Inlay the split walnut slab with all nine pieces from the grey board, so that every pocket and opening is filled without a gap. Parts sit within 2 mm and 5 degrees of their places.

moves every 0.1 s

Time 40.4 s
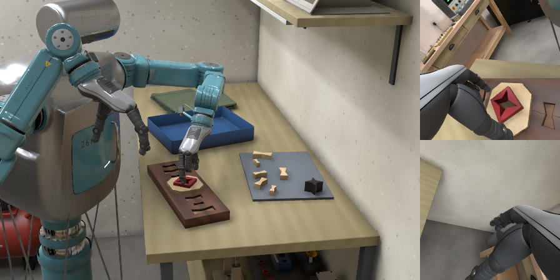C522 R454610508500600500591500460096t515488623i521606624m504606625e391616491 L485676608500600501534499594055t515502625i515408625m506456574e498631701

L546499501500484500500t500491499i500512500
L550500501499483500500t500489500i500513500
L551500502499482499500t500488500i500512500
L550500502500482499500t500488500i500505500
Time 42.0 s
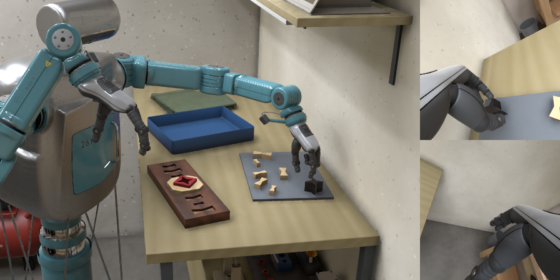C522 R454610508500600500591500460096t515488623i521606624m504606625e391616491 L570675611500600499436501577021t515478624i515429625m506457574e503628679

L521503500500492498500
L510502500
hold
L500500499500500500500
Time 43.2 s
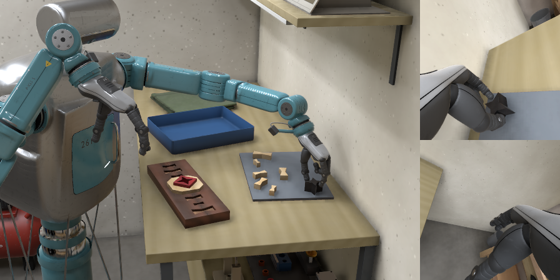C522 R454610508500600500591500460096t515488623i521606624m504606625e391616491 L576683611501600499431502572021t515479624i515429625m506457574e502631673

hold
Lt500498500i500501500
Lt500494500i500504500
hold
Lt500495500i500504500
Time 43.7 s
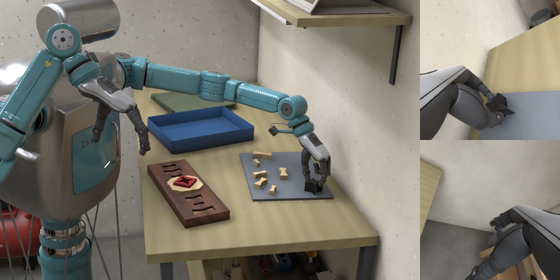C522 R454610508500600500591500460096t515488623i521606624m504606625e391616491 L576683611501600499431502572015t515474624i515431625m506457574e502631673

Lt500496500i500505500
Lt500496500
Lt500496500i500505500
Lt500501500i500501500
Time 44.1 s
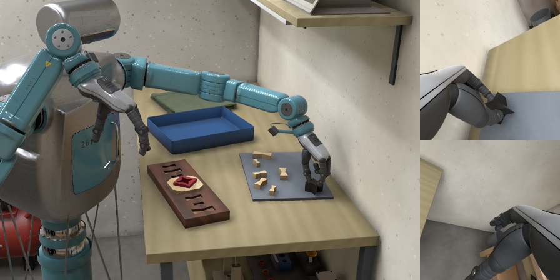C522 R454610508500600500591500460096t515488623i521606624m504606625e391616491 L576682611501600499431502572010t515471625i515435626m506457574e502631673

Lt501495498i501506498m500500499
Lt501487496i502512496m500500497
Lt502481494i503517494
Lm500500497
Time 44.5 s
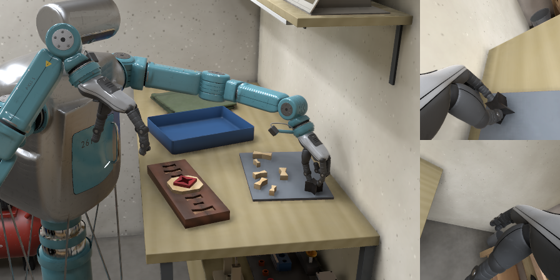C522 R454610508500600500591500460096t515488623i521606624m504606625e391616491 L576683611501600499431502572008t515469624i516437625m506456572e502631673

Lm500500497
Lm500500497
Lm500500497
Lm500500497
hold
L500498500m500500497
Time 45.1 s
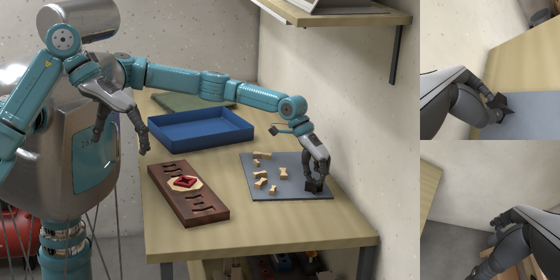C522 R454610508500600500591500460096t515488623i521606624m504606625e391616491 L576683611501600499431502572007t516469624i516437625m507456567e502631673

L500493500
L499483500500502500500m500500497
L492476500500506500500
L476473499500511500500
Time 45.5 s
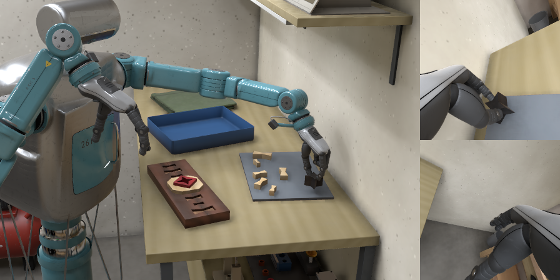C522 R454610508500600500591500460096t515488623i521606624m504606625e391616491 L575676611501600498433502575007t516469624i516437625m507456564e503628675

L461477499500516500500m500499499e500491536
L451486499500518500500
L446495499500518501500
L445499499500518501500
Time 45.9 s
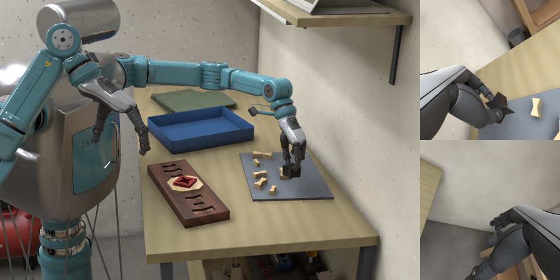C522 R454610508500600500591500460096t515488623i521606624m504606625e392616491 L556670610502600498453502588008t516469624i516437625m507455563e502627690

L445500499501518501500
L445501498501519501500
L444501498500519501500e494501518
L444501498500519501500e495499515
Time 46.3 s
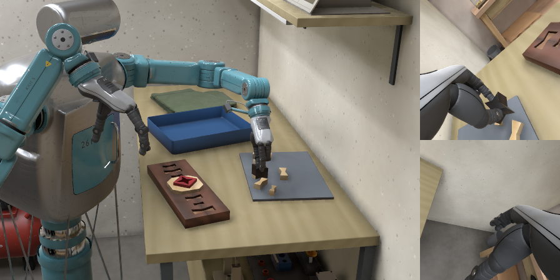C522 R454610508500600500591500460096t515488623i521606624m504606625e392616491 L533670610502600499478502598008t516469624i516437625m507455563e499628699

L445500499500518501500
L445501498500518501500
L445501498500518501500
L445500499500518501500
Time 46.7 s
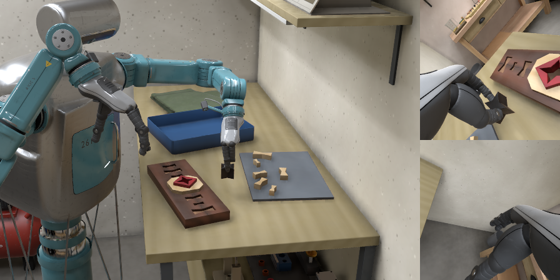C522 R454610508500600500591500460096t515488623i521606624m504606625e391616491 L509670609501600498504502600008t516469624i516437625m507455563e497629703

L445500499500519500500
L446500498501518500500e502500496
L452502498501516501500e503500493
L465505499500512501500e501503494
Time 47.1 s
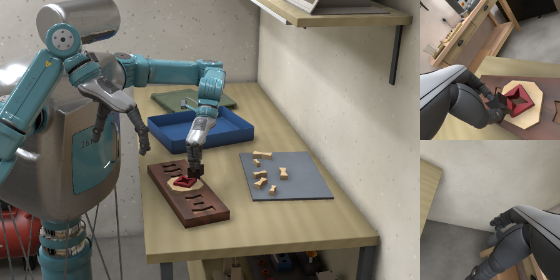C522 R454610508500600500591500460096t515488623i521606624m504606625e392616491 L490670608501600499527501596008t516469624i516437625m507455563e498629702

L479508499500507501500e500505496
L491507499500503501500e500503498
L498505500
hold
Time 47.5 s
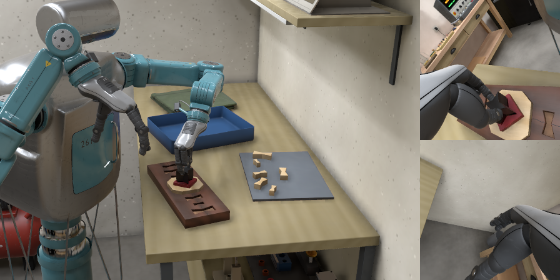C522 R454610508500600500591500460096t515488623i521606624m504606625e391616491 L482673608500600499535501593008t516469624i516437625m507455563e498630701

hold
L500500500
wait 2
L500499501498500500500
L500498502497501500500
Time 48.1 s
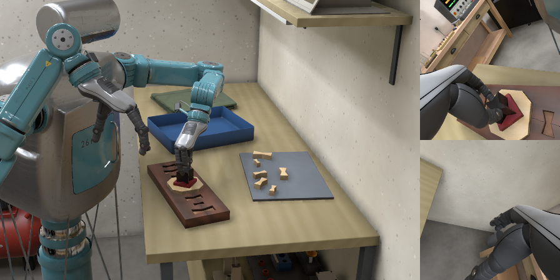C522 R454610508500600500591500460096t515488623i521606624m504606625e391616491 L482673608500600498535502594008t516469624i516437625m507455563e497631702

hold
Lt503484495
hold
hold
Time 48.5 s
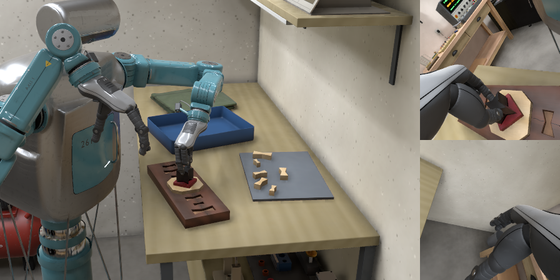C522 R454610508500600500591500460096t515488623i521606624m504606625e391616491 L482673608500600496536504593008t516469624i516437625m507455563e497631703

hold
L500501500
L500502500
L500503500
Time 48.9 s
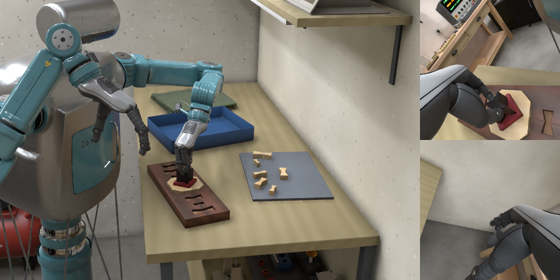C522 R454610508500600500591500460096t515488623i521606624m504606625e391616491 L482673609500600496536504593008t517469624i516437625m507455563e497631703

L500503500
L500503500
L500504500
hold
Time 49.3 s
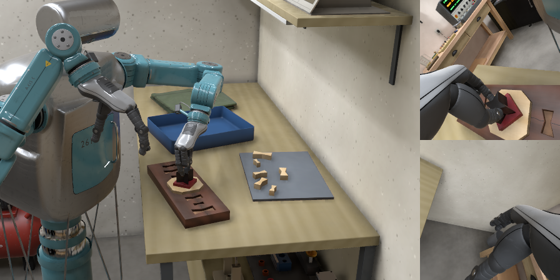C522 R454610508500600500591500460096t515488623i521606624m504606625e391616491 L482674608500600496536504593007t517469624i516437625m507455563e497632703

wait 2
L500501500t501492498i501508498
L500500500t500501500i500501500
L500500500i500499500
L500500500t500502500i500499500
Lt500502500i500498500
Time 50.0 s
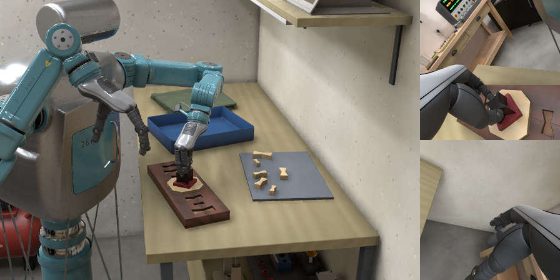C522 R454610508500600500591500460096t515488623i521606624m504606625e391616491 L482674608500600496536503593010t516470624i516435625m507455563e497631703

L500499500t500502500i500498500
L500496500t500506500i500494500m500501504
L500492500t499506500i499495500m500502507
L500491500m500502507
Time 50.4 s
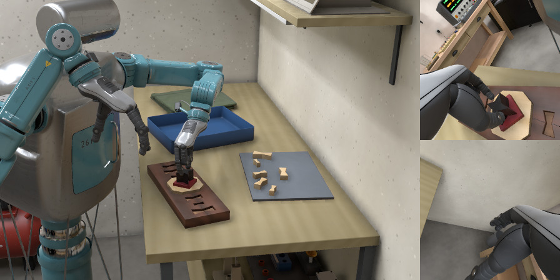C522 R454610508500600500591500460096t515488623i521606624m504606625e391616491 L482671608500600496536504593018t516476624i516429625m507457568e497631703

L500491500m500500506
L500494500m500499505
hold
hold
hold
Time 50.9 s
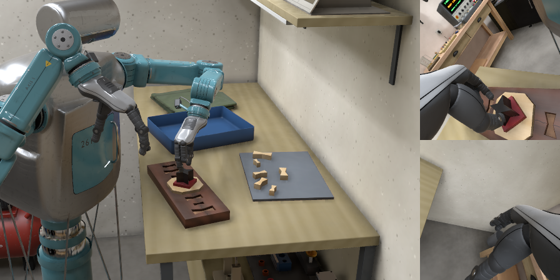C522 R454610508500600500591500460096t515488623i521606624m504606625e391616491 L482669608500600496536504593020t516477624i515429625m507457574e497630703

L500500500500506500500t500496501i500505500
L500499500500513500500t499490500i500511500
L500498499501517500500t499489500i500512500
L500498499501517500500t500491500
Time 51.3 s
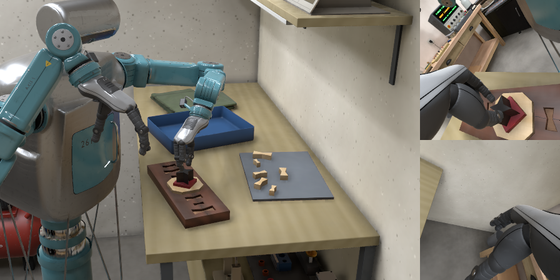C522 R454610508500600500591500460096t515488623i521606624m504606625e391616491 L482669608499600497550503587008t515470624i515437626m507456574e498630700

L500498500501517499500t501496499i501505498
L500498500501517499500t500501500i500502500
L500498500501516500500t500497500i500502500
L500498500501516500500t500496499i500504499m500500499
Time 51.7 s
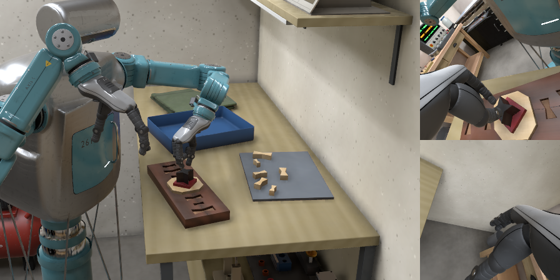C522 R454610508500600500591500460096t515488623i521606624m504606625e391616491 L482668608500600498570502572002t515467624i516442625m507456574e500631694

L500499499501516500500t500500501i500501500m500500501
L500500499501517500500t500499500i500501500e504497485
L499501500501517499500t501494498i501506498m500500499
L500502500501516499500t500498500i500500501m499500500
